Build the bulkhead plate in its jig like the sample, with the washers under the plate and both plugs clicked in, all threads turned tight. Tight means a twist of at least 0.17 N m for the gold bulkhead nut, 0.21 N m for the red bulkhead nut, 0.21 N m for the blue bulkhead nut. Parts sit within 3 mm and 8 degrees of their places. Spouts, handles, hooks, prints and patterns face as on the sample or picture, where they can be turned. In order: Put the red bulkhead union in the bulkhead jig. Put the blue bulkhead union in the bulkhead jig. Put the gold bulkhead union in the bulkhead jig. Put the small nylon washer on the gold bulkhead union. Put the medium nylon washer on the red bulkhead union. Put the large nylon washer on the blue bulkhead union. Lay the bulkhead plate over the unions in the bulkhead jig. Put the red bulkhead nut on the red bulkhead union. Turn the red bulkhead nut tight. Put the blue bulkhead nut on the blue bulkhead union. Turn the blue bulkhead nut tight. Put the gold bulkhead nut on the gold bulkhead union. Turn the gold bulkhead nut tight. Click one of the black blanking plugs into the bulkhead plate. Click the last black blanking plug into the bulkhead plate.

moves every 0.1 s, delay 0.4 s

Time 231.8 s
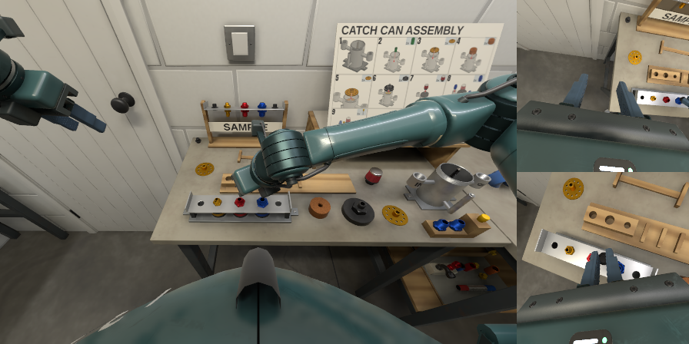C545 R499591328473584547587500549012e586531310 L417553336504587550600501491050e371539256 E500546

R513511495500511499500
R507510498499506500500
R503506500
R501502500500501500500
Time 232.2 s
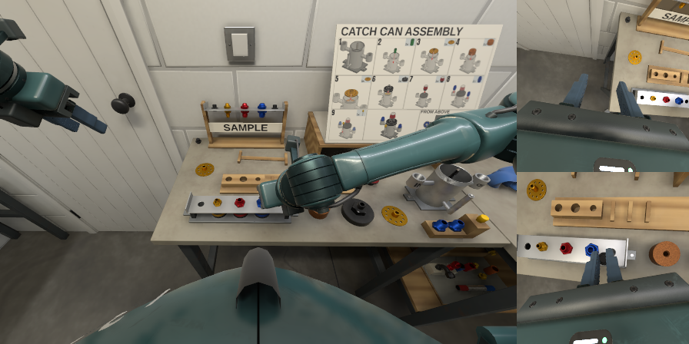C545 R514595323485584553597501526012e594534307 L417554335504587550600501491050e371540256 E500546

hold
hold
R498502505
R498503510
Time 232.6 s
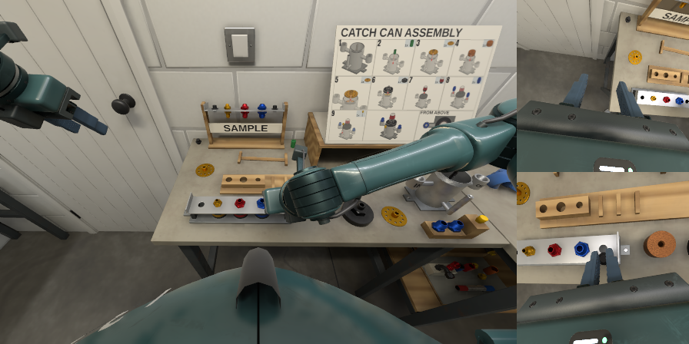C545 R516598322490584553598501518012e594537307 L417554335504587550600501491050e371539256 E500546

R498504511
R498504509
R498504506
R499505504
